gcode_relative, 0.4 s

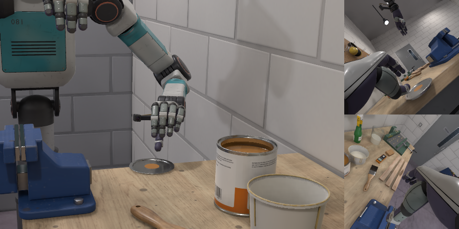R 622 47 323, 0 0 -100, 100 0 0, 93, tips 15 -10 122, 21 103 119, 4 105 123, -13 105 119, -28 101 98. L 431 246 53, 78 -30 -55, -51 20 -84, 30, tips 15 -24 122, 21 -70 123, 4 -70 123, -12 -70 120, -27 -72 107. Camera 1456 -48 379, -92 29 -24, 30 95 2

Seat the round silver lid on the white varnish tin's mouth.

T2 G91 G1 X-26.7 Y7.6 Z-19.6 A-5.6 B-14.5 C5.9 S29.0
T2 M100 (thumb) 0.0 -1.9 0.0
T2 M100 (index) 0.0 1.6 0.0
T2 M100 (ring) 0.0 2.1 0.0
T2 M100 (little) 0.0 2.5 0.0
